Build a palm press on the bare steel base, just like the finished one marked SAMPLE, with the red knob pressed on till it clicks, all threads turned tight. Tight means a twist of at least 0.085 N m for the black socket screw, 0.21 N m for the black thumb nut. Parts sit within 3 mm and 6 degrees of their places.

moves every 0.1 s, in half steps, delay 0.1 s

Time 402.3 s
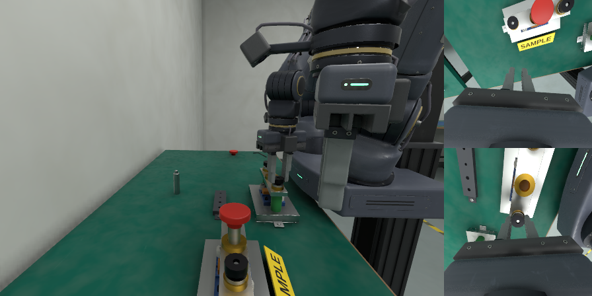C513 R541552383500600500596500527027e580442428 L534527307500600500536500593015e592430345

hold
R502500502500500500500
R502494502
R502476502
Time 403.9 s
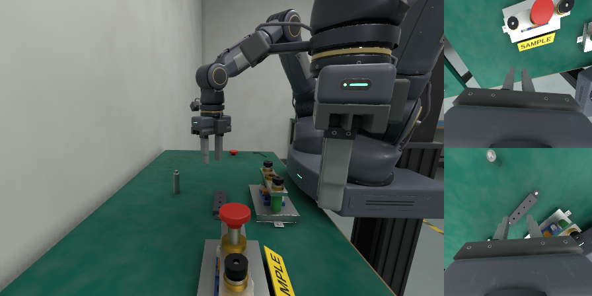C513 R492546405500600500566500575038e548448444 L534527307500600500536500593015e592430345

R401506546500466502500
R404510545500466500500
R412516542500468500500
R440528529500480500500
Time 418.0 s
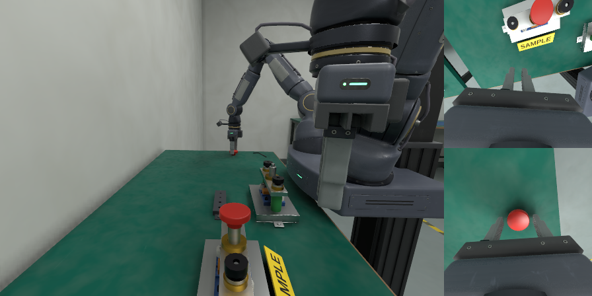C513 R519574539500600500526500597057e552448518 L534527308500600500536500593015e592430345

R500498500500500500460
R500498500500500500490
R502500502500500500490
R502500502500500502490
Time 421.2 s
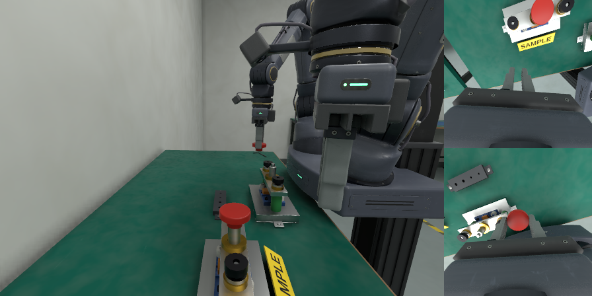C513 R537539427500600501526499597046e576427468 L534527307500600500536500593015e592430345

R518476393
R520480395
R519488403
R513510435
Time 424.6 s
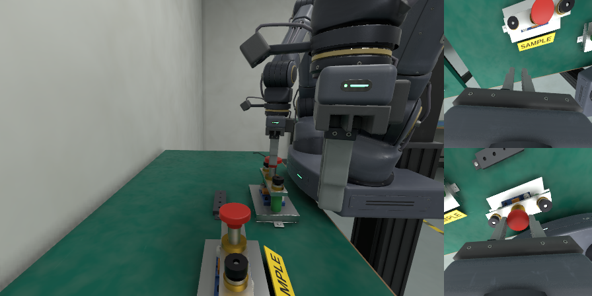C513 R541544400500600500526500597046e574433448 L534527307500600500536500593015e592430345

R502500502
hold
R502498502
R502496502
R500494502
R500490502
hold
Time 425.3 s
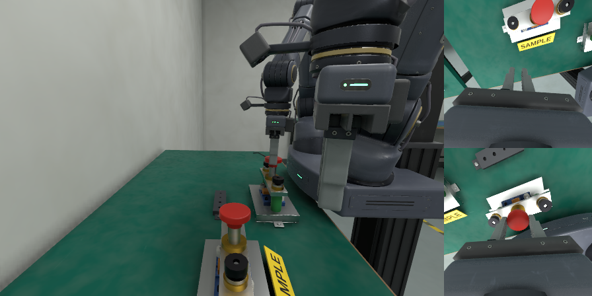C513 R541544400500600500526500597046e574433448 L534527307500600500536500593015e592430345

R502494502
hold
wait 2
R502502502
R502504502
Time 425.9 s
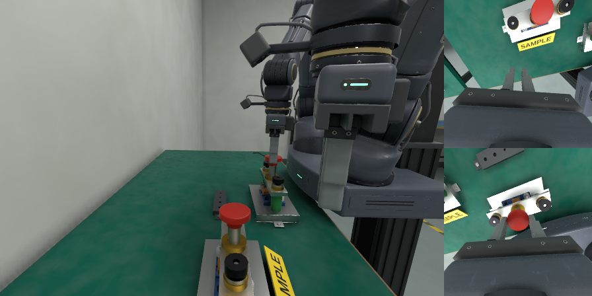C513 R541543400500600500526500597046e574432448 L534527307500600500536500593015e592430345

R502504502
R502502502
hold
hold
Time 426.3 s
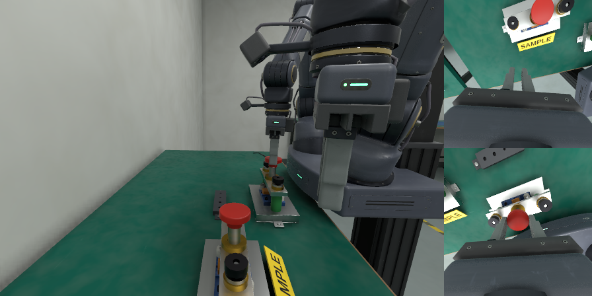C513 R541544400500600500526500597046e574433448 L534527307500600500536500593015e592430345

R500500502500500500510
hold
hold
hold
R502496502
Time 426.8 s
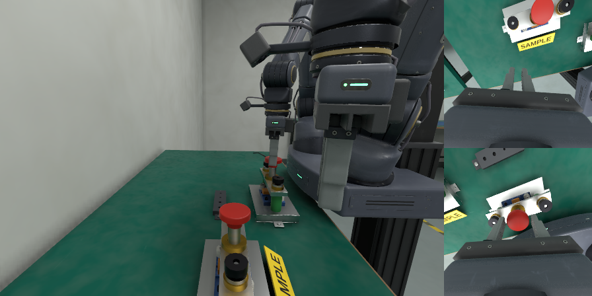C513 R541544400500600500526500597056e574433448 L534527307500600500536500593015e592430345

R503476504
R501454506
R496438525
R488430547
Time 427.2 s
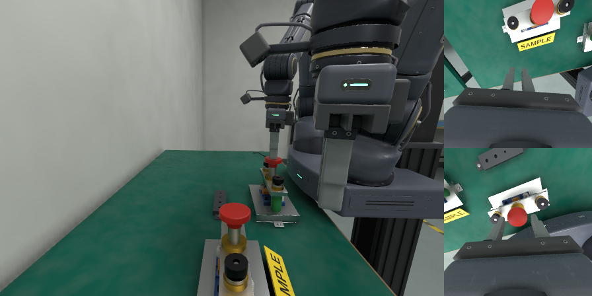C513 R541538401500600500526500597056e575431451 L534527307500600500536500593015e592430345

R482430568
R476432583
R475436588500500500500
R478444583
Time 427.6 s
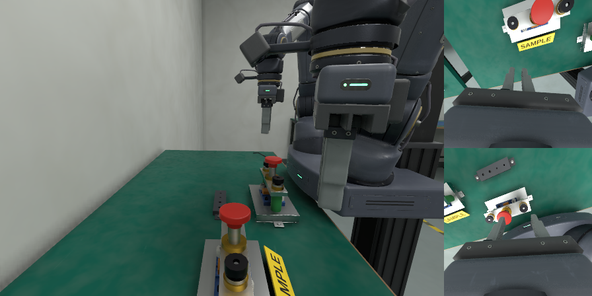C513 R536523416500600500526500597056e579426467 L534527307500600500536500593015e592430345

R485468564
R489492543
R496504521
hold
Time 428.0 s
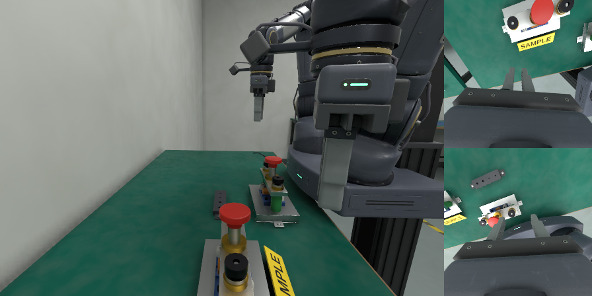C513 R533518427500600500526500597056e581425479 L534527307500600500536500593015e592430345

hold
hold
hold
hold
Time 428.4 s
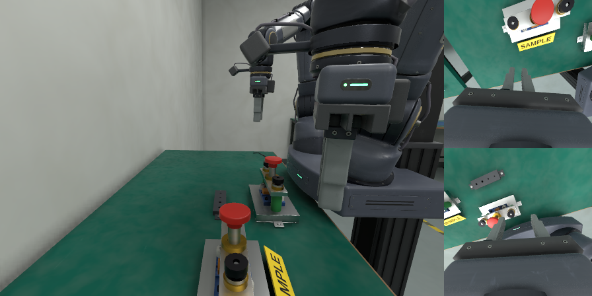C513 R533518427500600500526500597056e581425479 L534527307500600500536500593015e592430345

hold
hold
hold
hold
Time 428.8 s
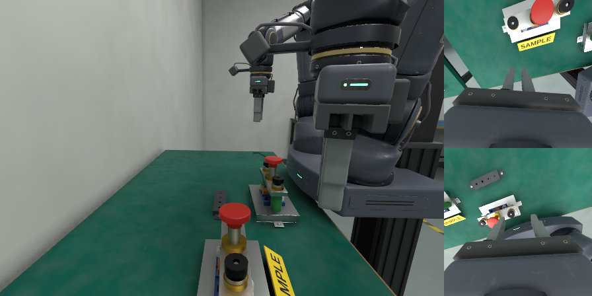C513 R533518427500600500526500597056e581425479 L534527307500600500536500593015e592430345

done
